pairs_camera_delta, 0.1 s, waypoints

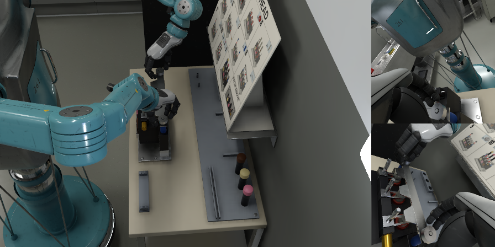R -68 -15 1176, -2 64 77, 72 -52 46, 35, tips 15 22 124, 24 72 125, 6 72 126. L -84 -172 1305, -1 64 77, 76 -49 42, 35, tips 15 -22 125, 24 -72 126, 7 -72 125. Base. Camera 1075, 2 -64 -77

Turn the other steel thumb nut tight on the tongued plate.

R: position x=+1 y=+0 z=+0 rotation rx=+0.5 ry=-4.2 rz=-4.8 thumb thumb_x=+0 thumb_y=-1 thumb_z=+0 index index_x=-1 index_y=+1 index_z=+0 middle middle_x=+0 middle_y=+0 middle_z=+0 | L: position x=+0 y=+0 z=+0 rotation rx=+0.0 ry=-4.0 rz=-4.8 grip=-1 thumb thumb_x=+0 thumb_y=+0 thumb_z=+0 index index_x=+0 index_y=+0 index_z=+0 middle middle_x=+0 middle_y=+1 middle_z=+0 | base forward=+0 left=+0 turn_left=+0.0
